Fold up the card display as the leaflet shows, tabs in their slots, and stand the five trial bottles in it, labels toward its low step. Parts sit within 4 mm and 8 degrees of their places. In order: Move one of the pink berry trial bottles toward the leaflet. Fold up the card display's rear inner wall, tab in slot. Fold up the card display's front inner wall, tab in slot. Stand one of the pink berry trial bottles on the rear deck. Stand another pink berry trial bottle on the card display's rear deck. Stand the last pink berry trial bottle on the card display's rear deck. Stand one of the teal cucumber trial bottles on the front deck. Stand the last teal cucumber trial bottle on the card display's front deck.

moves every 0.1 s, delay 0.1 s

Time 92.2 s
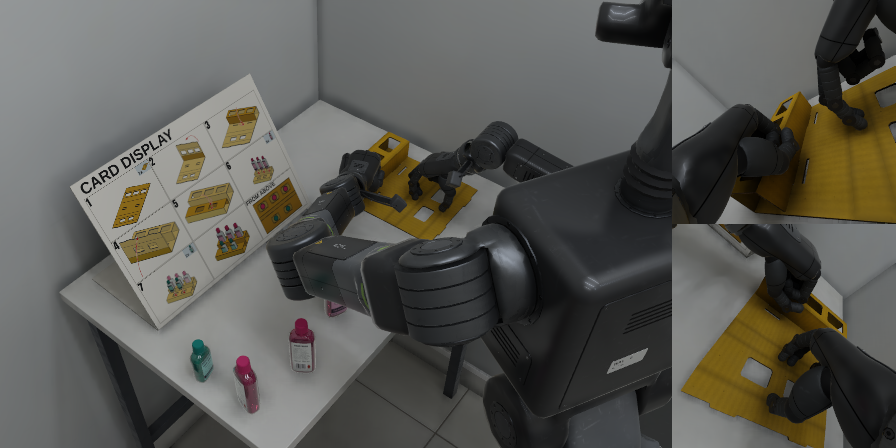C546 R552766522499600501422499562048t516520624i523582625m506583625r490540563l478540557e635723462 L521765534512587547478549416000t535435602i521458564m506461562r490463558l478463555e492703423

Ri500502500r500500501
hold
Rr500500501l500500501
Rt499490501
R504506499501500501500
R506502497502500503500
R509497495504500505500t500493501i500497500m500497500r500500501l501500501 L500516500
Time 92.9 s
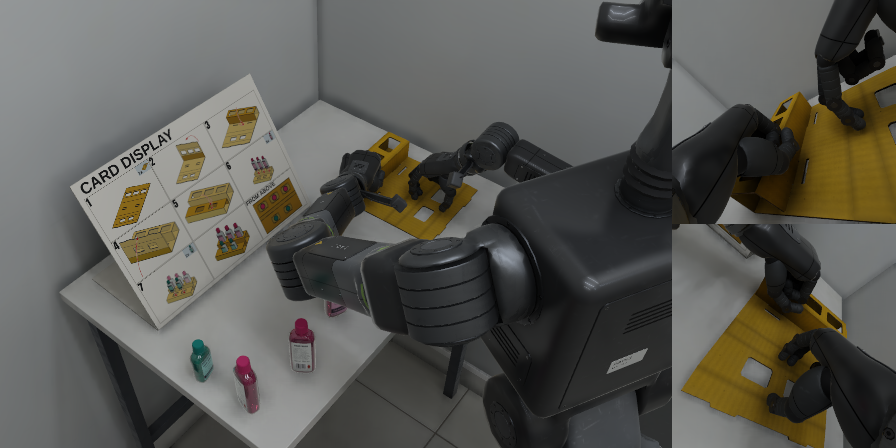C546 R552766522498600502422497562048t515521624i523584625m506584625r490540565l478539559e635723462 L521765534512587547478549416000t535435602i521458564m505461562r490463558l478463555e492703423

R511492494505500507500t500488500i500501500m500501500 Lm501500516
R511490494505500507500t500492500r500500501
R507494496t500492499
R502499499501500501500
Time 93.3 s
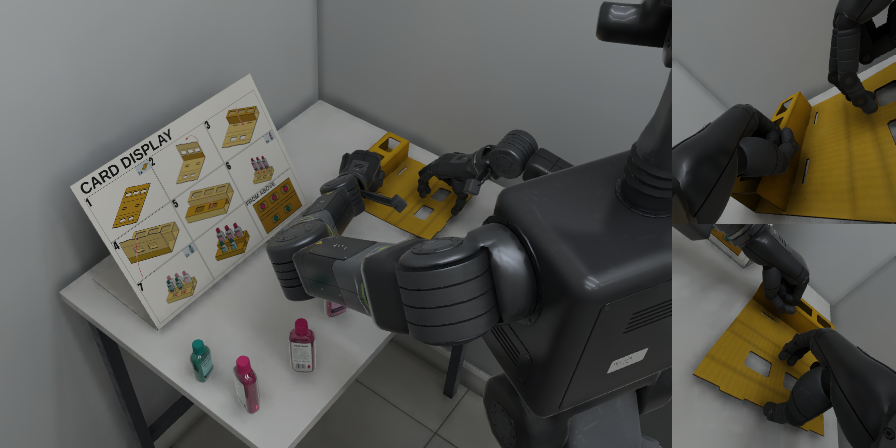C546 R557763519490599508422487561061t515508624i523584625m506584625r490540566l479539559e643725457 L521765534511587547478549416000t535435602i521458564m506461562r490463558l478463555e492703423

R499501502t500499500
Rt500503500
R500501502
Rt500503500
